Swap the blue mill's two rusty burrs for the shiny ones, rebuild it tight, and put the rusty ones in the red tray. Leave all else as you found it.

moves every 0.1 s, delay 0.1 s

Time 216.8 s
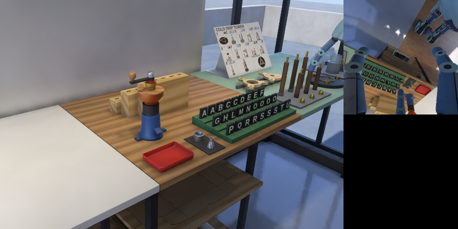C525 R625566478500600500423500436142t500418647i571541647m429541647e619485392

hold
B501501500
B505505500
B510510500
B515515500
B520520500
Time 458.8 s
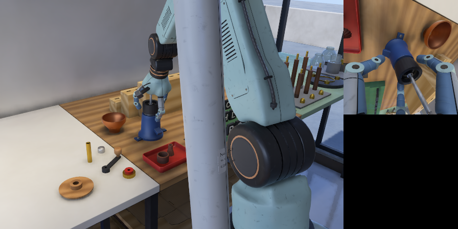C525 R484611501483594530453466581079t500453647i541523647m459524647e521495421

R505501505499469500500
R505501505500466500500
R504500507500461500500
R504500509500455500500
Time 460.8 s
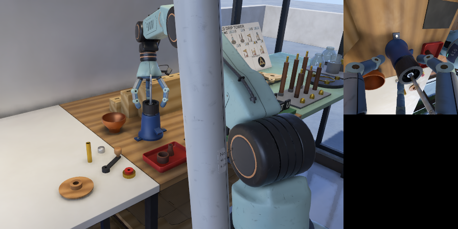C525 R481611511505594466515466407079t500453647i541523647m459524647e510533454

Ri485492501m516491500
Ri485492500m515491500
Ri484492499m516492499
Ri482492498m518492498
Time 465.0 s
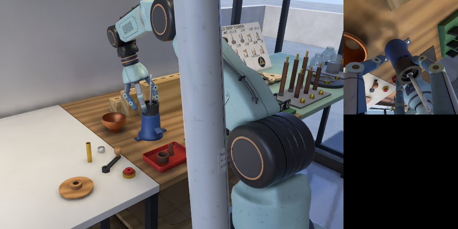C525 R477611509528594480577466446066t500453647i534518650m465516650e503531449

R502501503500519500500
hold
hold
R499502500500501501500
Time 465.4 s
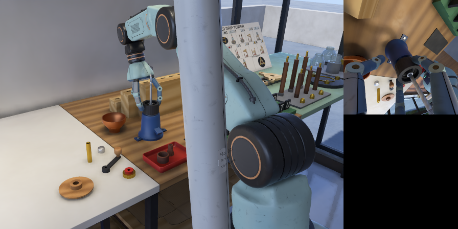C525 R478611510523594474562466429066t500453647i534517650m465516650e504533451

hold
hold
R499501500i487497498m513496497
R499501500500498500500i496499499m505499499
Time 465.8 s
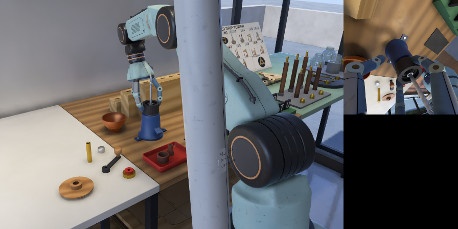C525 R478611510523594474562466429066t500453647i534517650m466516650e504533451

R498501498500487500500t500499500i501500500m499501500
R496501496500474501500t500496500i503501500m497502500
R495501492499460501500t500494500i504502499m496503499
R495501489500449500500t500493500i512509497m488510497
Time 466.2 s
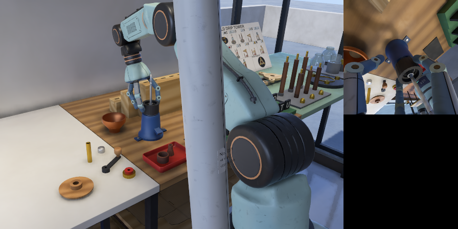C525 R477612508530594484583466456073t500449647i537519650m462518650e502529447

R497500487500443500500t500498500i507506497m492508497
R500499487500442500500t500504500i503503498m498504498
R503499487500441500500t500507500i498500499m503500499
R505500488500442500500i497499499
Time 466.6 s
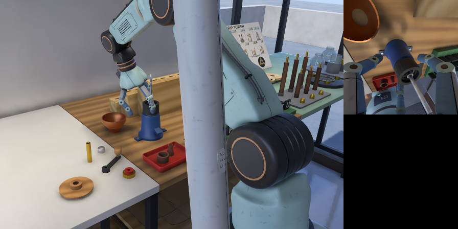C525 R476611504531594513587466535083t500450647i543524647m457524647e503512434

R508500490500443499500
R510500492499443500500
R510500494499448500500m501500500
R510500496500453500500
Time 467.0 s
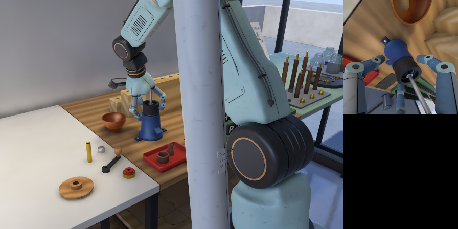C525 R480611501512594532533466588079t500453647i541523647m458524647e512500423

R509501498499459500500
R508501500499465500500
R507500501500469500500
R506500501500472500500
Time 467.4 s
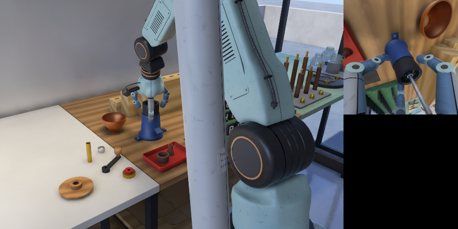C525 R483611500493594534482466592079t500453647i541523647m459524647e518496420

R505500502500474500500
R504500502500475500500
R504500503499474500500
R505500503499473500500
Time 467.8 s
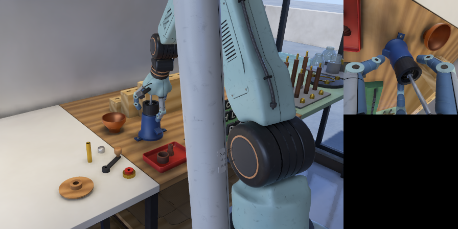C525 R484611501482594529449466579079t500453647i541523647m459524647e521496421

R505500504500469500500
R505500505500466500500
R504500508500461500500
R504501510500454500500
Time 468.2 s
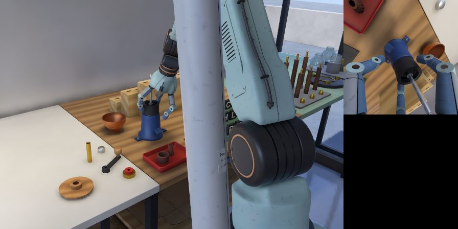C525 R486611503470594516417466545079t500453647i541523647m459524647e523498427

R503500512500448500500
R501500513500444500500
R498500513500442500500
R496500512500442500500
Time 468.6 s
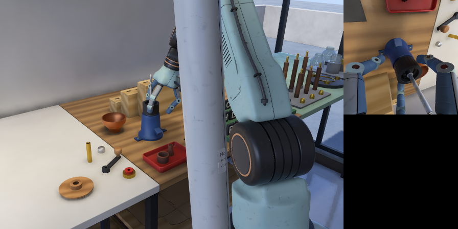C525 R487611508468594490410466471078t500453647i541523647m459524647e523509440

R493501510500441500500
R491501509500442500500
R489500507500443500500
R488500504500445500500
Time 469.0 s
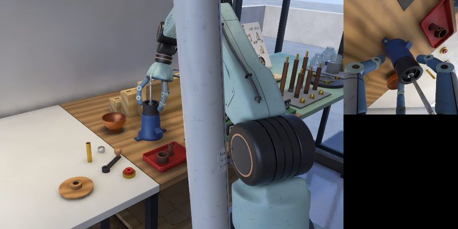C525 R484611511488594469466466412078t500453647i541523647m459524647e517525452

R489500501500455500500
R492499500500467500500
R496499500500482500500
hold
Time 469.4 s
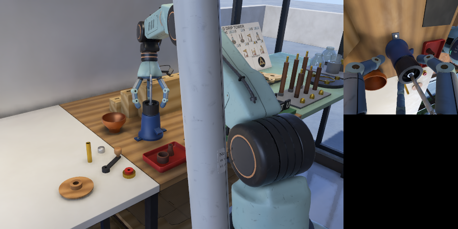C525 R481611511505594467514466407078t500453647i541523647m459524647e510532454

hold
hold
hold
Ri485492501m516491500
Ri486492501m515491501
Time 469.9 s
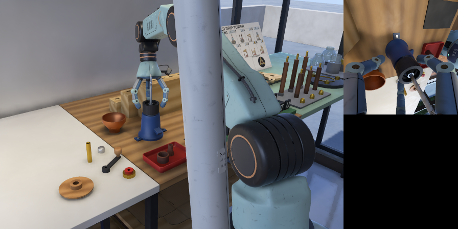C525 R481611511505594467514466407074t500453647i538522647m462522647e510532454

Ri486492500m515491500
Ri483492499m516491499
Ri483492498m518492497
hold
